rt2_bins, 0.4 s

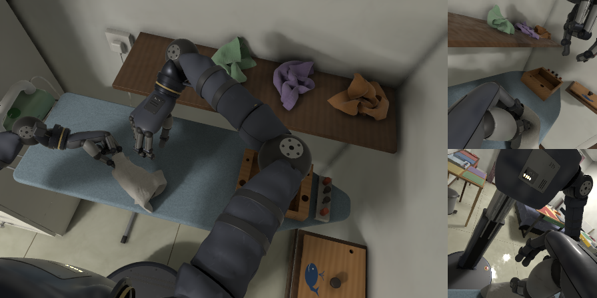R 421 -62 1192, -27 2 -96, -88 40 25, 25, tips 15 26 124, 23 67 126, 7 67 125, -10 41 66, -22 39 59. L 407 59 1073, -43 -74 -52, -86 51 0, 0, tips 13 -42 125, 23 -50 126, 4 -47 124, -10 -43 56, -22 -41 51. Base. Camera 120 -253 1833, 47 5 -88, 22 -97 7

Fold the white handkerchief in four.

0 126 112 126 113 129 76 187 128 128 128 128 128 128 128 128 128 128 128 128 128 128 128 131 140 139 141 120 131 254 128 128 128 128 128 128 128 128 128 128 128 128 128 128 128 128 128 128
